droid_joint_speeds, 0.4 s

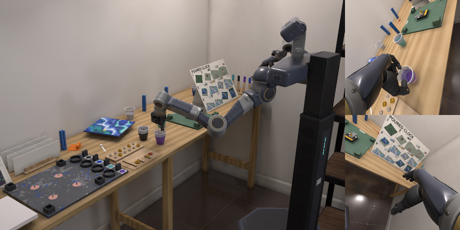R joints 80 88 -49 126 86 -98 42, 372 -277 262, 0 0 -100, 100 0 0, 96, tips 15 -12 123, 21 106 124, 4 106 125, -13 107 122, -28 104 102. L joints 72 66 -51 59 80 -87 -59, 498 511 93, 2 0 -100, -82 58 -1, 20, tips 16 -22 106, 17 -72 107, 6 -43 74, -10 -41 66, -21 -39 59. Torso joints 537. Base. Camera -948 1821 934, 67 -65 -36, -69 -72 0

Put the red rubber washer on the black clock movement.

[0.00, 0.00, 0.00, 0.00, 0.00, 0.00, 0.00, 0.00, 0.000, 0.000, 0.000, 0.000, 0.000, 0.000, 0.000, 0.000, 0.000, 0.000, 0.000, 0.000, 0.000, 0.000, 0.000, 0.13, 0.18, 0.15, -0.69, -0.04, 0.05, -0.32, 0.78, 0.000, 0.000, 0.000, 0.000, 0.000, 0.000, 0.000, 0.000, 0.000, 0.000, 0.000, 0.000, 0.000, 0.000, 0.000, 0.000, 0.000, 0.000, 0.000]
